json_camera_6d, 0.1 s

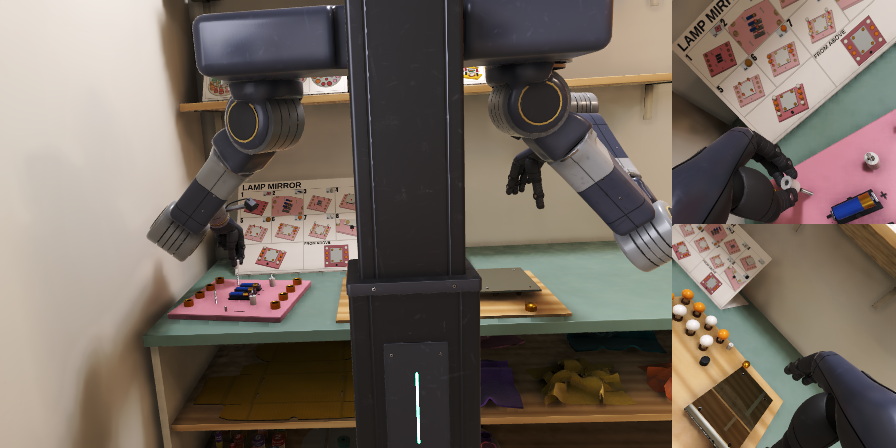R 431 -63 1189, 3 94 34, -22 -32 92, 96, tips 15 -12 123, 21 106 124, 4 106 125, -13 107 122, -28 104 102. L -275 101 1437, 6 98 20, -14 21 -97, 6, tips 14 -36 125, 24 -57 126, 6 -57 125, -10 -43 56, -22 -42 51. Base. Camera 460, -6 -98 -20
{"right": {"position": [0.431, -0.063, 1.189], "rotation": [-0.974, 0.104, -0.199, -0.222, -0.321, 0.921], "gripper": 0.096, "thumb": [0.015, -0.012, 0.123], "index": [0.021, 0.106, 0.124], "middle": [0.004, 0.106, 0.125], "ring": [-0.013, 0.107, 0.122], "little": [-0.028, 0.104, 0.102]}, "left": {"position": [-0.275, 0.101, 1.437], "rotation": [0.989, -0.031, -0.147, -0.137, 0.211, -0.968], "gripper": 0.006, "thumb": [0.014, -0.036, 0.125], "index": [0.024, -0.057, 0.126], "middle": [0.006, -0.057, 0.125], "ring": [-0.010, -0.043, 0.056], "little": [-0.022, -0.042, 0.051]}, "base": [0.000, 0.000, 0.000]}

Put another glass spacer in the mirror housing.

{"right": {"position": [0.431, -0.063, 1.189], "rotation": [-0.974, 0.104, -0.199, -0.222, -0.321, 0.921], "gripper": 0.096, "thumb": [0.015, -0.012, 0.123], "index": [0.021, 0.106, 0.124], "middle": [0.004, 0.106, 0.125], "ring": [-0.013, 0.107, 0.122], "little": [-0.028, 0.104, 0.102]}, "left": {"position": [-0.273, 0.112, 1.437], "rotation": [0.988, -0.039, -0.148, -0.136, 0.219, -0.966], "gripper": 0.000, "thumb": [0.016, -0.050, 0.120], "index": [0.022, -0.048, 0.123], "middle": [0.006, -0.051, 0.122], "ring": [-0.010, -0.044, 0.056], "little": [-0.021, -0.041, 0.051]}, "base": [0.000, 0.000, 0.000]}
